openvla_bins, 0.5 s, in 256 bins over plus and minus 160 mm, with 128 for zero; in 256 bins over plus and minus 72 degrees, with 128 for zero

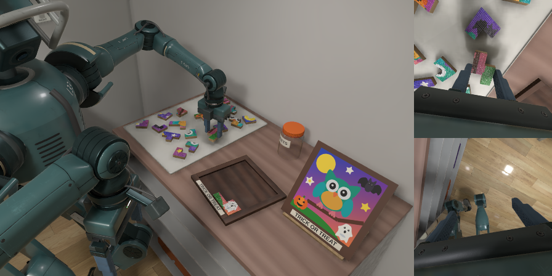R -148 185 585, -1 79 61, -20 60 -77, 110. L 24 -24 1197, 0 79 61, 80 37 -47, 44. Base. Camera 756, 1 -79 -61

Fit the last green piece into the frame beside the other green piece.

128 128 128 128 128 128 255 129 144 93 128 157 150 95 128 128 128
